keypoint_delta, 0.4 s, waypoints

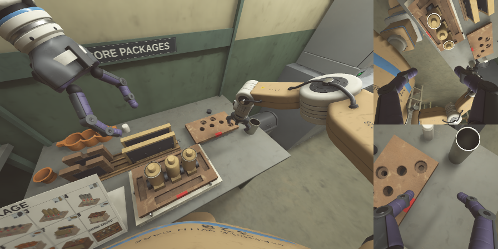R 295 541 489, 24 91 34, 82 0 -58, 81, tips 0 -49 146, 0 48 147. L -135 187 197, 42 91 -4, 11 -1 99, 69, tips 0 43 146, 0 -43 147. Base. Camera 688, 0 74 68, 100 0 0

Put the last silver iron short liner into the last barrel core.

R497499499498499503505499498t500500500i500500500 L497500499501500504500501495t500500500i500500500 B510470502
